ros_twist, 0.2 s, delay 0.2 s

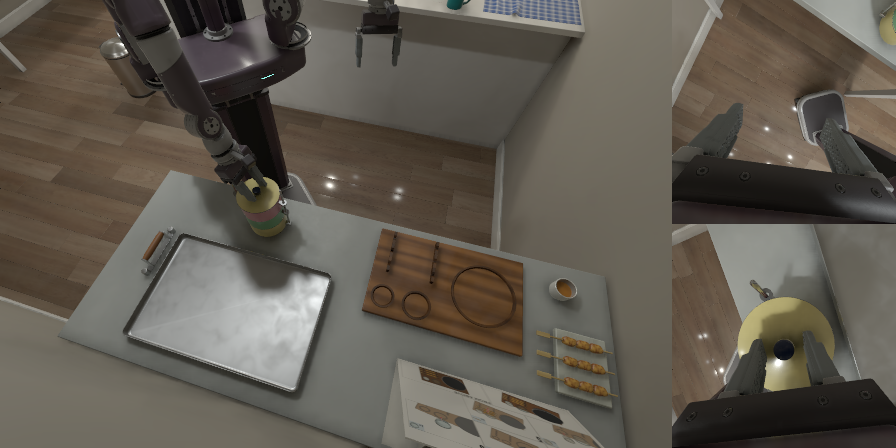R 432 -98 182, 28 21 -93, 60 -80 0, 45. L 277 368 322, 28 -15 -95, -41 -91 2, 94. Base. Camera 976 -122 890, -43 21 -88, 46 89 -1

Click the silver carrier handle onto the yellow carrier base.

right_twist: {linear: {x: 0.001, y: -0.008, z: 0.116}, angular: {x: 0.00, y: 0.00, z: -0.04}}
right_gripper: {position: 0.045}
left_twist: {linear: {x: 0.000, y: 0.000, z: 0.000}, angular: {x: 0.00, y: 0.00, z: 0.00}}
left_gripper: {position: 0.094}
cmd_vel: {linear: {x: 0.000, y: 0.000}, angular: {z: 0.00}}
